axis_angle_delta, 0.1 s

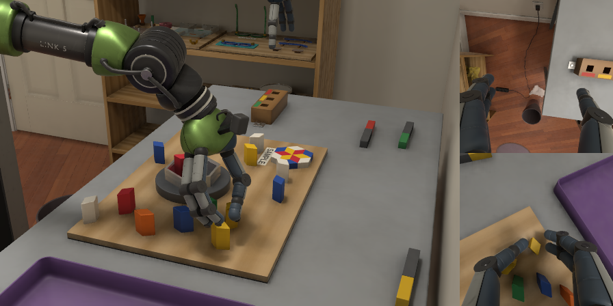R 567 -164 70, 35 -41 -84, -44 -87 24, 25, tips 0 -22 145, 12 21 147, -12 21 147. L 433 584 147, 7 7 -99, 2 -100 -7, 126, tips 0 75 145, 12 -74 147, -12 -74 147. Camera 816 -798 491, -32 84 -43, 94 35 0

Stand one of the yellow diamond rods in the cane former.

right position: 0.0 0.0 -1.5; rotation: -0.96 -0.23 0.16 0.1; gripper: 2.6; thumb: 0.0 0.0 0.0; index: 0.0 0.0 0.0; middle: 0.0 0.0 0.0
left position: 0.0 0.0 0.0; rotation: 0.71 -0.70 -0.03 0.1
